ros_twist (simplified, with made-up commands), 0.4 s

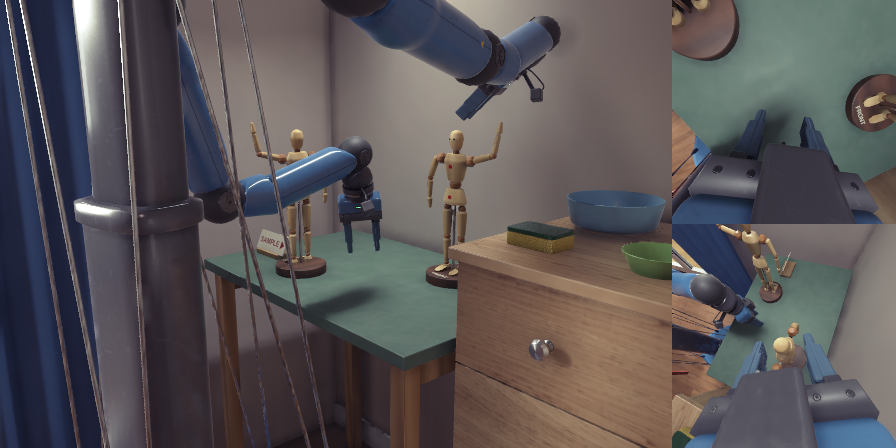R 704 -59 398, -19 66 -72, 96 27 -1, 54. L 524 100 102, 22 7 -97, 60 -79 8, 51. Base. Camera -583 -714 474, 76 61 -23, 63 -78 -2

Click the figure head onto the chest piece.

right_twist: {linear: {x: 0.011, y: 0.027, z: 0.057}, angular: {x: 0.00, y: 0.00, z: 0.00}}
right_gripper: {position: 0.076}
left_twist: {linear: {x: 0.000, y: 0.000, z: 0.000}, angular: {x: 0.00, y: 0.00, z: 0.00}}
left_gripper: {position: 0.051}
cmd_vel: {linear: {x: 0.000, y: 0.000}, angular: {z: 0.000}}
